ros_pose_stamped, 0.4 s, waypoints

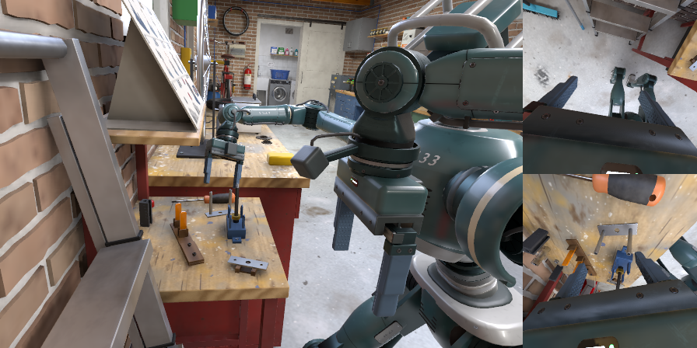R 464 -352 103, 10 46 -88, -90 -34 -28, 86. L 320 266 227, 0 0 -100, 0 -100 0, 110. Base. Camera 491 575 444, -15 -94 -32, -99 13 6
right_pose: {position: {x: 0.4637, y: -0.3516, z: 0.1033}, orientation: {x: -0.815, y: 0.526, z: 0.085, w: 0.225}}
right_gripper: {position: 0.0863}
left_pose: {position: {x: 0.3202, y: 0.2659, z: 0.2269}, orientation: {x: 1.000, y: 0.000, z: 0.000, w: 0.000}}
left_gripper: {position: 0.1100}
base: {forward: 0.0000, left: 0.0000, turn_left: 0.000}

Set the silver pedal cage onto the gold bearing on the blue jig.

right_pose: {position: {x: 0.4665, y: -0.3501, z: 0.0684}, orientation: {x: -0.779, y: 0.552, z: 0.243, w: 0.173}}
base: {forward: -0.0001, left: -0.0001, turn_left: 0.000}
